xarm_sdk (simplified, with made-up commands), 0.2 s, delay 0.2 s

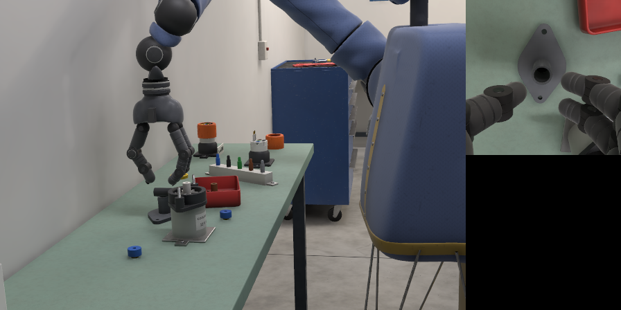R 624 89 98, -1 1 -100, -99 12 1, 34, tips 0 -29 177, 15 27 178, -15 28 178. Base. Camera 338 1512 435, 9 -98 -20, -100 -8 -4
arm.set_servo_cartesian([624.0, 88.7, 97.8, 179.6, 0.7, -96.8])
arm.set_gripper_position(189)
arm.move_thumb(0.0, -28.9, 176.6)
arm.move_index(15.2, 27.2, 178.1)
arm.move_middle(-15.2, 27.7, 178.2)
base.move(0.0, 0.0, 0.0)

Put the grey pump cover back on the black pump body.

arm.set_servo_cartesian([626.8, 82.1, 91.6, 180.1, 0.5, -96.7])
arm.set_gripper_position(186)
arm.move_thumb(0.0, -29.0, 176.7)
arm.move_index(15.2, 27.1, 178.1)
arm.move_middle(-15.2, 28.0, 178.4)
base.move(-0.1, -0.1, 0.0)
